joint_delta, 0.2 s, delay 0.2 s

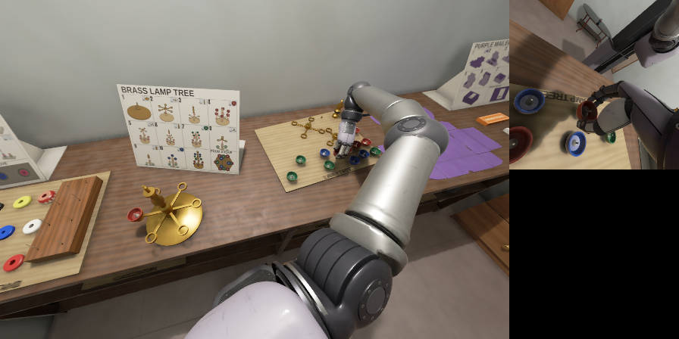R joints 139 69 8 53 -45 -109 -163, 315 -530 85, 1 0 -100, -64 77 0, 33, tips 13 15 105, 20 61 105, 5 61 105, -9 33 50. Torso joints 694. Base. Head -31 54. Camera 113 -41 558, 51 -30 -81, -51 -86 0

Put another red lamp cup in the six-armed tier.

R581472530699548556721485t501512498i499494499m500495498r500501498 B500500500
